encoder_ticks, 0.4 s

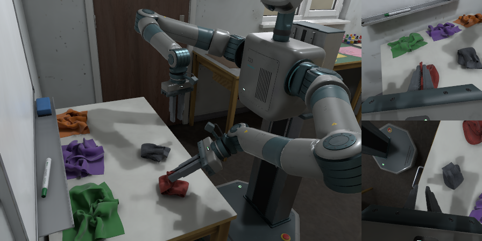R joints 105 35 -104 135 -85 77 -2, 418 -127 892, 0 1 -100, 98 19 0, 26. L joints 95 51 -124 142 8 -65 98, 562 169 854, 75 -29 -60, -36 -93 0, 7. Torso joints 619. Base. Camera 867 813 1469, -39 -78 -49, -91 42 5
3244,2446,862,3588,1076,2926,2021,26,3128,2629,632,3669,2143,1309,3162,7,619,0,0,2048

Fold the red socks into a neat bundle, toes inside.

3246,2446,863,3587,1078,2927,2019,26,3088,2682,634,3675,2092,1368,3113,5,617,0,0,2048
